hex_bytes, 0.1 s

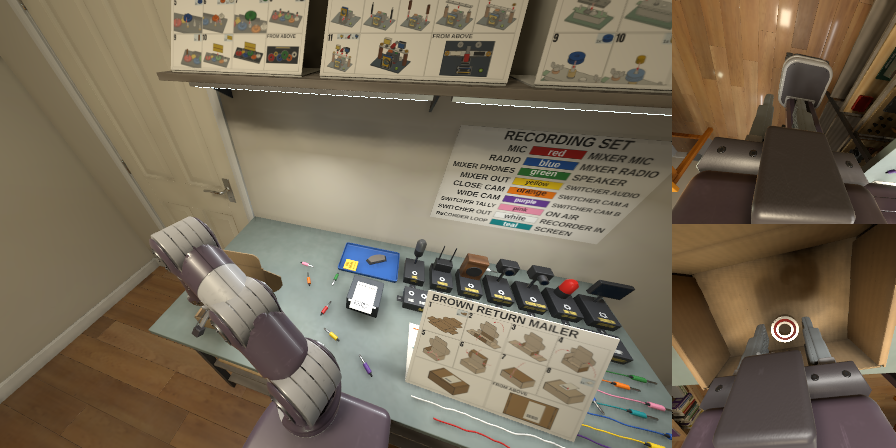R -357 762 405, 5 98 20, 98 -1 -20, 49. L -404 662 -184, 1 100 0, 31 0 95, 30. Base. Head -72 40. Camera 798, 0 64 77, 100 0 0

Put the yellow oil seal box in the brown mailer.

8348076F2800800800797800800800800800800ADA800800800800800
